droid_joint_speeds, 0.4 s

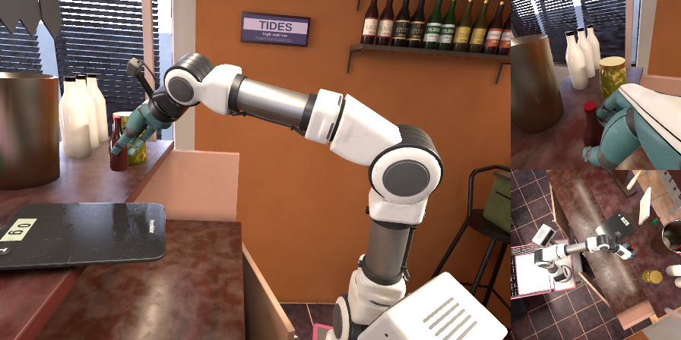R joints 79 -13 77 83 -10 53 84, 837 -38 107, 57 28 -77, 44 -90 0, 28, tips 15 25 124, 21 67 125, 3 68 125, -12 62 122. Camera 429 518 291, 19 -93 -32, -97 -22 7

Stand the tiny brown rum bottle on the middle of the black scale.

[-0.59, -0.06, -0.31, 0.06, 0.19, -0.04, -0.21, 0.86, 0.000, 0.000, 0.000, 0.000, 0.000, 0.000, 0.000, 0.000, 0.000, 0.000, 0.000, 0.000]
